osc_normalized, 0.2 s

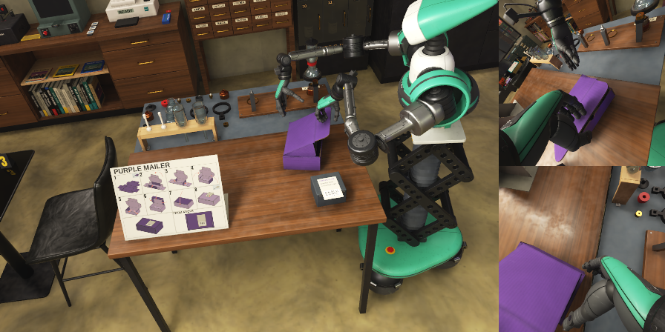R 566 -126 964, -61 36 -71, 77 6 -63, 96, tips 15 -12 123, 21 105 124, 4 106 125, -13 107 122, -28 101 104. L 390 -3 996, -14 6 -99, -90 41 15, 31, tips 14 -24 124, 21 -69 125, 4 -70 125, -13 -70 122, -27 -72 109. Base. Camera 373 1442 2069, 20 -71 -67, -98 -16 -12

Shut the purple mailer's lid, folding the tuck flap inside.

[-0.007, 0.228, -0.091, 0.010, 0.025, 0.004, -1.00, 0.000, 0.000, 0.000, 0.000, 0.000, 0.000, 0.000, 0.000, 0.000, 0.000, 0.000, 0.000, 0.000, 0.000, 0.000, -0.096, -0.103, -0.187, -0.036, -0.080, 0.075, 0.36, 0.000, 0.000, 0.000, 0.000, 0.000, 0.000, 0.000, 0.000, 0.000, 0.000, 0.000, 0.000, 0.000, 0.000, 0.000, 0.000, 0.000, 0.000]
